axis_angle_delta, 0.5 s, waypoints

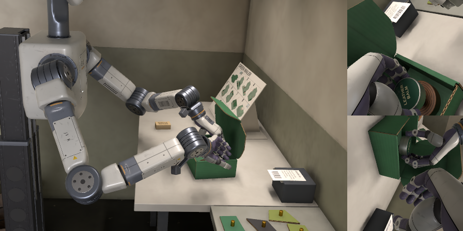R 623 -232 131, 81 11 -58, -13 99 0, 29, tips 15 25 124, 21 69 125, 4 69 125, -12 70 121, -28 72 109. L 598 -50 85, 0 0 -100, -93 37 0, 51, tips 15 -11 124, 21 -77 126, 4 -77 126, -12 -69 121, -28 -72 109. Base. Camera 348 -1442 745, 7 93 -35, 100 -6 5

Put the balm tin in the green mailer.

right position: 0.0 0.1 0.0; rotation: -0.11 0.93 0.34 0.6; gripper: 2.9; thumb: 0.0 -0.1 -0.1; index: 0.0 0.0 0.0; middle: -0.1 0.1 0.0; little: 0.0 0.1 0.0
left position: 0.0 0.0 -3.2; rotation: 0.75 0.56 -0.34 0.2; gripper: 3.6; thumb: 0.1 -1.6 -0.2; index: 0.0 0.9 -0.1; middle: 0.0 0.6 -0.1; ring: 0.0 0.0 0.0; little: 0.0 0.0 0.0
base: 0.0 0.0 0.0
